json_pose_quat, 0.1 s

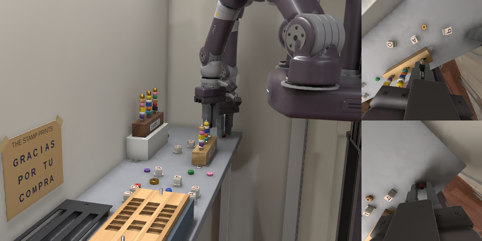R 289 -328 23, -1 0 -100, -73 -68 0, 26. L 327 -152 93, -1 0 -100, -72 -69 1, 13. Base. Camera 183 1201 424, 17 -96 -23, -98 -18 2
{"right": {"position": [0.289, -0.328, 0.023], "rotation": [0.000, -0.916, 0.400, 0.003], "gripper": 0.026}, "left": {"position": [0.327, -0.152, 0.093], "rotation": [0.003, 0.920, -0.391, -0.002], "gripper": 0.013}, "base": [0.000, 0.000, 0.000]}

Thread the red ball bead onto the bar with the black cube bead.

{"right": {"position": [0.291, -0.328, 0.013], "rotation": [0.001, -0.916, 0.400, 0.004], "gripper": 0.009}, "left": {"position": [0.327, -0.152, 0.073], "gripper": 0.009}}
